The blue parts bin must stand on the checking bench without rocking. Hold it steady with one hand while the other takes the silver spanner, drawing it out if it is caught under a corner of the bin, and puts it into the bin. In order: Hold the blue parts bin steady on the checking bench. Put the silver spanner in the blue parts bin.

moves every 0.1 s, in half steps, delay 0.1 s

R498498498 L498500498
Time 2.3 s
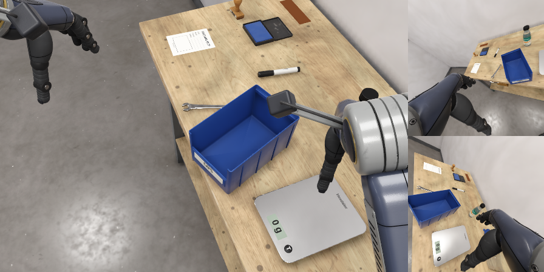C554 R546616324500600500540500592096t515488623i521606624m504606625r487607622l472604602e559610241 L445594349500600500460500408096t515512623i521394624m504394625r487393622l472396602e373586346

R498502498 L498502498
R498510498e500512502 L498512498e500514500
R498524498e500526502 L498524498e500526500
R498534498e500536502 L498534498e500536500
R498542498e500544502 L498542498e500544500
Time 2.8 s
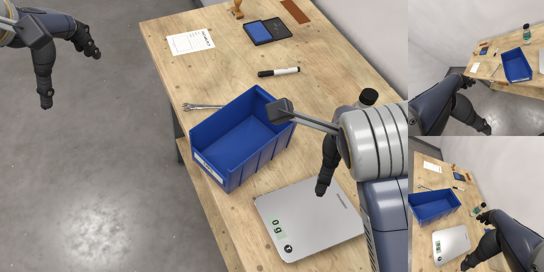C554 R546621325500600500540500592096t515488623i521606624m504606625r487607622l472604602e559615241 L445600349500600500460500408096t515512623i521394624m504394625r487393622l472396602e373591346

R498552498e498552500 L498552498e500552502
R498548498e498546500 L498548498e500546502
R498534498e500534500 L497534497e500534500
R499530496e500532502 L497532497e500534500
R499532496e500536502 L497534497e500536500
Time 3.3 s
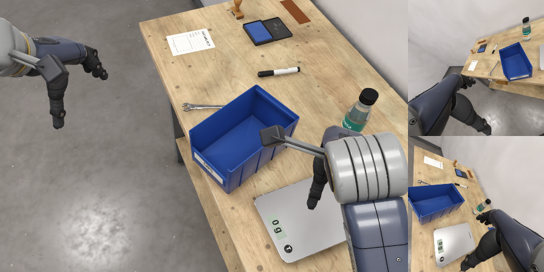C554 R546633324500600500540500592096t515488623i521606624m504606625r487607622l472604602e559627241 L445612349500600500460500408096t515512623i521394624m504394625r487393622l472396602e372602346

R498534498e500536502 L498534498e502538500
R498540498e500540502 L498538498e502542500
R498542498e500544502 L500542498e502544500
R498542498e498544502 L500542498e500544500
R498538498e499540504 L498540498e500542500
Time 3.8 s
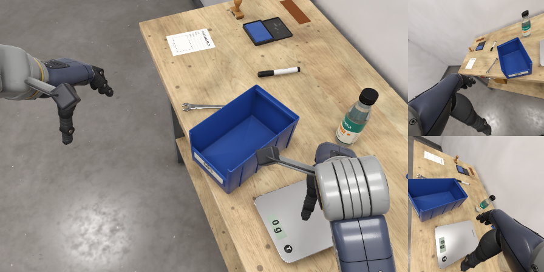C554 R546644324500600500540500592096t515488623i521606624m504606625r487607622l472604602e559639241 L445623349500600500460500408096t515512623i521394624m504394625r487393622l472396602e372614346

R498538498e500540502 L498538498e500542500
R498540498e500542502 L498542498e500544500
R498542498e500544502 L497544497e500544500
R498538498e501540504 L498538498e500542500
R498528498e501532506 L498526498e504534499
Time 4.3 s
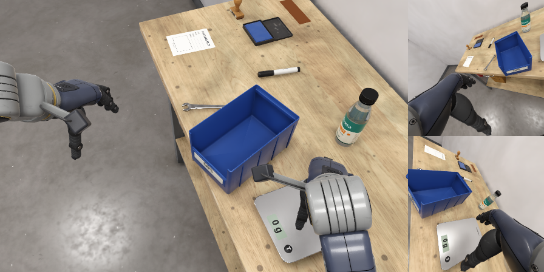C554 R546656324500600500540500592096t515488623i521606624m504606625r487607622l472604602e559650241 L445635349500600500460500408096t515512623i521394624m504394625r487393622l472396602e372626346

R500514498e501520504 L498514498
hold
hold
hold
hold
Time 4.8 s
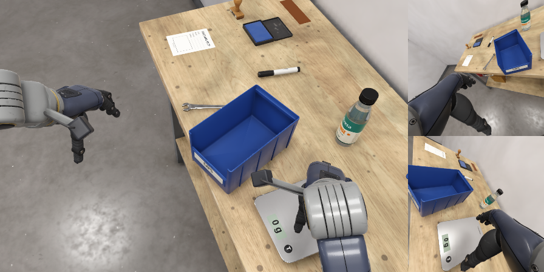C554 R546658324500600500540500592096t515488623i521606624m504606625r487607622l472604602e559652241 L445636349500600500460500408096t515512623i521394624m504394625r487393622l472396602e373628346

hold
Li499500500m500504500
Li498500500m500524497r500516501l500505502
Li496500500m501551480r500543492l502529507
Li495500500m502556456r502563465l506558492
Lm502536456r503550448l507560464
Lm501514472r503524456l505535455
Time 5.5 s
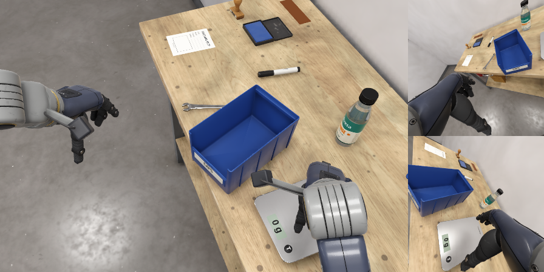C554 R546658324500600500540500592096t515488623i521606624m504606625r487607622l472604602e559653241 L445636349500600500460500408074t515512623i517395624m505451596r488449603l475440605e373628346

Lm501503491r501504478l501508466
Lm500501495l500499488
Rt500502501i500498501m500498500r500498500l500498501 L500500498t500498501i500502501r500500496l501500494
R497498505502496500500t500510501i500490501m500489500r500489500l500492504 L503504503t500490501i500511501e498500500
R495496515504488499500t500511501i500489501m500488500r500488500l500492504 L509512512500498498500t500489501i500512501l500500497e491496498
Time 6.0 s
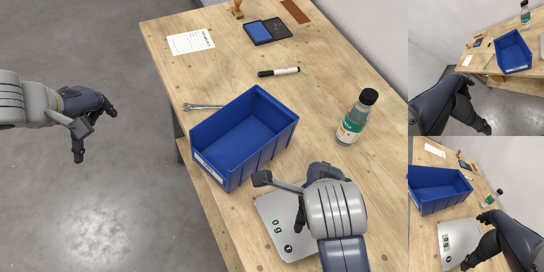C554 R546658325500600500540500592096t515489623i521605625m504605625r487605622l472603603e559653241 L446637349500600500460500408069t515512623i515397625m506456575r490460568l479461561e373628346

R495494532506478501500t500513500i500487500m500488500r500488500 L520522528499496496500t500486501i500512497e487490495
R494494546509468502500t500512500i500489500m500488500r500488500l501495503 L532532542501494496500i500510490e487488495
R494492559513460501500t500513500i500488500m500488500r500488500l501488503 L541542557501492494500t500495499i501512482e500500500
R494490569515454503500t500514500i500488500m500488500r500488500l500483503 L548548563498490492500t500499497i501510485e518518508
R493488573517450502500t500512500i500489500m500488500r500488500l500488501 L551552567498490492500t500496493i501510491e529530512
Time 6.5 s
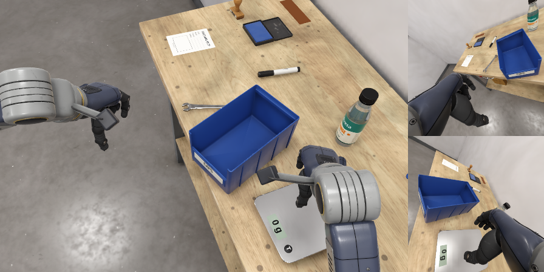C554 R545656337497600508512493599061t515509624i521584626m504585625r488585622l473588609e557655249 L454645360503600499465501406042t515496625i516420612m506456575r490460566l479461560e372627346

R491488573517448502500t500507500i500497500m500498500r500495500 L552552569500490492500t501490486i501510498e533532511
R491490573517448502500t500499500i500499500m500498500l500504499 L552552569502490491500t500489484i500505500
R493490573517450502500t500502500i500497500m500497500r500498500l500497500 L551552567502490491500t500490487i500505500
R493498571516452501500t501512498i500491499m500494499 L551552567500490492500t500491494
R494510567515454501500t500501500i500498500m500498500r500498500l500499500 L551552567500490492500t501491498
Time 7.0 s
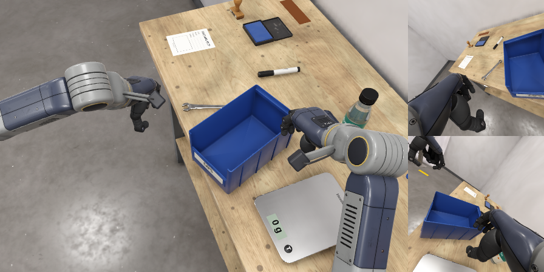C554 R543654359487597519465478591044t515517624i521576626m504577625r488577622l473580609e551654267 L469660380510599499474502403024t516483607i517430608m506456575r490460566l479461560e383636349

R494526559513458501500t500506499i500496499m500498499r500499500l500499500 L552552569500488492500t501497499i501504499m500500499r500499499
R494534548513466501500t499495501i500502500m500500501 L554552568500488492500t500502500i500501500r500499500
R497532533508476500500i500501500 L553552566500490492500t500498500
R498524519506486499500 L553552564500490492500t500496499i500504499m500500499r500500499l500500499
R497512507504494499500t500499500 L551554565501490494500t500499500i500499500m500500501r499500500l501500500e569516487
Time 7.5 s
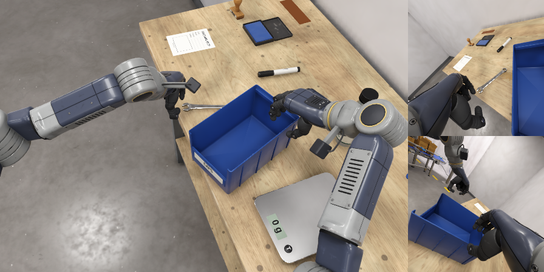C554 R541661373479595523438469572039t515520624i521573625m504575626r488575622l472577609e542649280 L484675400517599499484502401017t516477607i517433607m506456574r490459566l479461560e399644348

L551556565503490493500t501498500m500500501
Rm500500499 L545552558502490491500m500500501r500500501l500500501
L539546549501492494500
L528534535501494496500
L517522521
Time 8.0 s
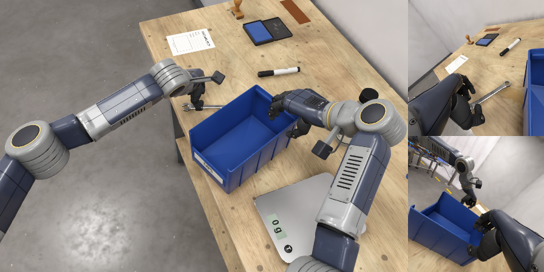C554 R541662374478595523437468571039t515520624i521574625m504574625r488575622l472577609e542650280 L496689416522598500492502400014t517474607i517432607m506456574r490460566l478461560e419647343

L506512509502498498500
hold
hold
hold
hold
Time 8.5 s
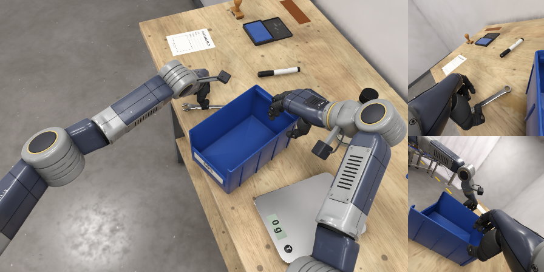C554 R541662374478595523437468571040t515520624i521574625m504574625r488575622l472577609e542650280 L498691418523597501493503400014t517474606i517432607m506456574r490460566l478461560e422647341

hold
R495498495 L495498495
L492496493
R495498497
hold
hold
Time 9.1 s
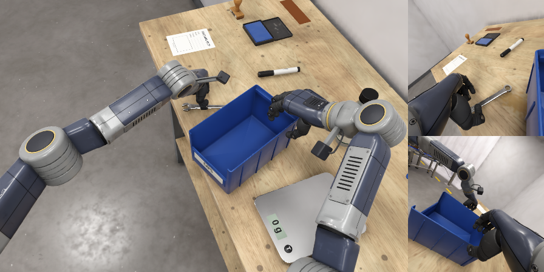C554 R541662373478595523438468571040t515520624i521574625m504574625r488575622l472577609e542650280 L497691418523597501493503400014t517474606i517432607m506456574r490460566l478461560e421647342

Rr500499500 L499500496
R497504497t500505500i500496500m500496500r500495500l500496500 L497506497
R498512498 L497516497
R498522498500498498500i500496500m500496500r500495500l500496500 L495528497
R496530499t500504500i500496500m500496500r500495500l500496500 L497536497
R496534499t500504500i500496500m500496500r500495500l500496500 L496534499
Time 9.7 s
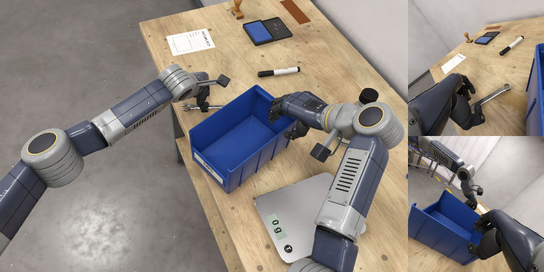C554 R541666373479595523437469571031t515524624i521570625m504570625r488570622l472573609e542653280 L498696418523597501493503400014t517474606i517432607m506456574r490460566l478461560e421650341

R498532498i500496500m500496500r500495500l500496500 L498526498
R497524497t500504500i500496500m500496500r500494500l500495500 L497520497
R497514497t500504500i500496500m500496500r500495500l500495500 L497514497
R498506498t500504500i500496500m500496500r500494500l500494500 L495508497
Rt500504500i500496500m500496500r500494500l500494500
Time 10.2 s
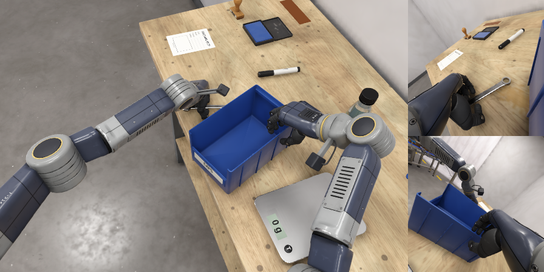C554 R541673373479595523437469571019t515530624i521564625m504564625r488562622l472566610e542656279 L498701418523597501493503400014t518474606i517432607m506456574r490460566l478461560e422653341

Rt500504500i500496500m500496500r500494500l500494500 L495508497
Rt500504500i500495500m500496500r500494500l500494500 Lt499501501
Rt500504500i500495500m500496500r500494500l500494500
Rt500504500i500495500m500496500l500494500
Rt500499500i500495500m500496500l500495500 Lt499502502
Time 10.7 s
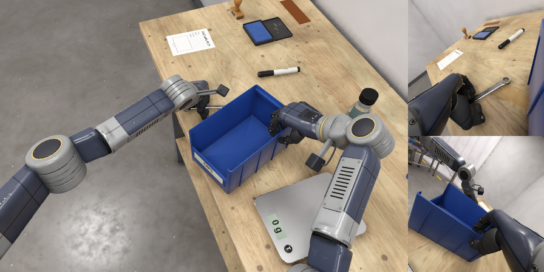C554 R541673373479595523437469571008t515535625i521557625m504558625r488553622l472557610e541656279 L498702418523597501493503400014t518473605i517432607m506456574r490460566l478461560e422653341

Ri500495500m500496500
Ri500495500m500496500l501499499 Lt498502502
Rm500495500
R498500498t500506499i500498499m500500499r500499499l501498499 Lt498503502
Rt501512497i500496498m500499499r500498499l500499500
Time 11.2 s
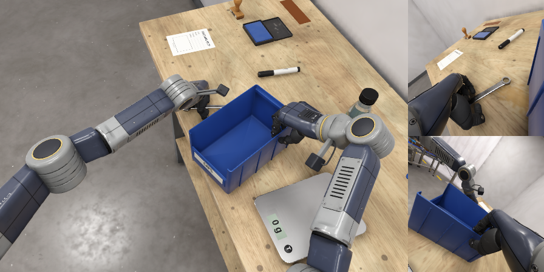C554 R541673374479595523436469571003t515533625i521551626m504552625r488551622l472554609e541656279 L498702418523597501493503400014t517473606i517432607m506456574r490460566l478461560e422653341

Rt501517495i499494497m500499499
Ri499493497l501499500
R496498501t501514495r501497499l501498499 L495506497t499497501i500505500
Rt501513496 L495504497t500497501
hold
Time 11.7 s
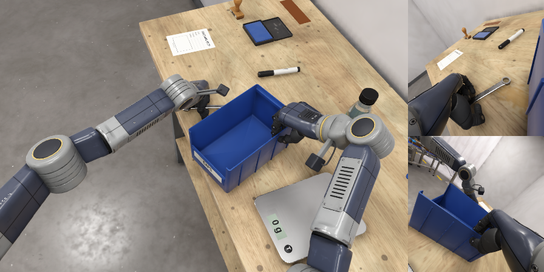C554 R541673374479595523436469571000t515537624i521551625m504552624r488551622l472554609e541656279 L498702418523597501493503400013t517473606i517434608m506457574r490460566l478461560e422653341

L496502499t500497500i500505500
Lt500497500
Lt500497500i501505500
L495500497t500497500i501505500
Lt500497500i501505500
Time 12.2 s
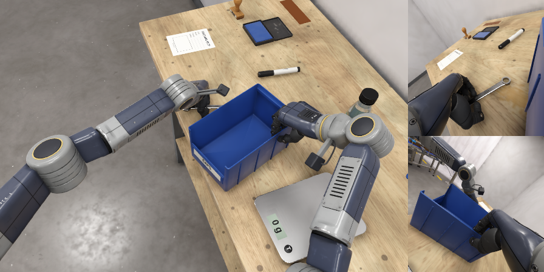C554 R541673374479595523436469571000t515537624i521551625m504552624r488551622l472553609e541656280 L498702418523597501493503400006t518469606i518440608m506457574r490460566l478461560e422653341

Lt500497500i500505500
Lt500501500i500501499
Lt500498499i500503498m500500499r500500499l501500499
Lm500500497r500500497l501500497
Lt500496499i501504498
Lm500500497r500500497
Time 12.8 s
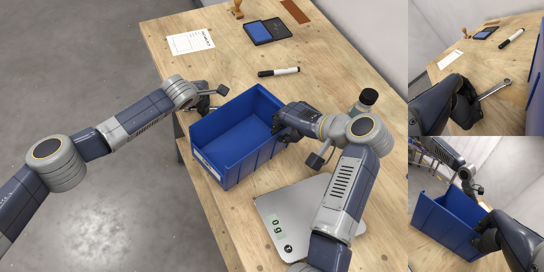C554 R541673374479595523436469571000t515537624i521551625m504552624r488551622l472553609e541656279 L498701418523597501493503400002t518467606i518443608m506456572r490460564l479461558e422653341

Lm500500497r500500497l500499498
Lm500500497
Lr500499498l500499498
L497498497
Rm500498499r500498499 L497496497
L497488497500498498500
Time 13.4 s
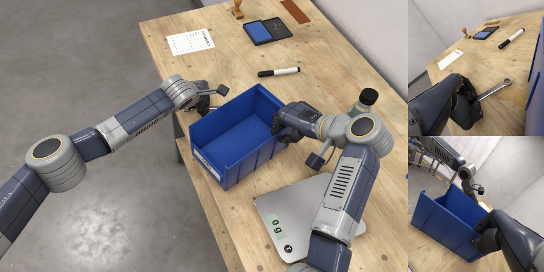C554 R541673374479595523436469571000t515537624i521551625m504552624r488551622l472553609e541656279 L498701418523597501493503400002t518466606i519443608m506457568r490459561l479460555e422653341

L497472495500496498500
L498450490497492497500
L501430485495488495500t500496497i501506497m500499498r499499498l500500498
L502414481495484495500t500494497i501508497m500500497
L505404476493480495500i501508496m500500497r500499497l500499498
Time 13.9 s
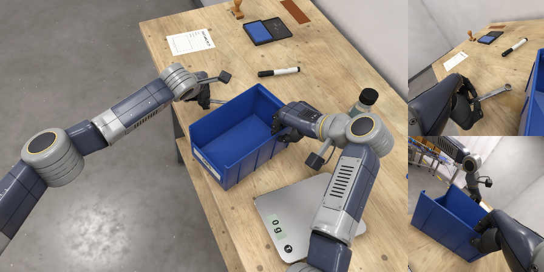C554 R541673374479595523436469571000t515537624i521551625m504551624r488551622l472553609e541656279 L499687416526596500503500400002t518466606i519443608m506456567r490458559l478460554e422646341

L505400474490478494500t500493496i501509495m500500497l500499498
L504400472490478494500r500499498
L505410466492478493500
L509428455492476493500i502509495m500499499r499499498
L516452441490474492500
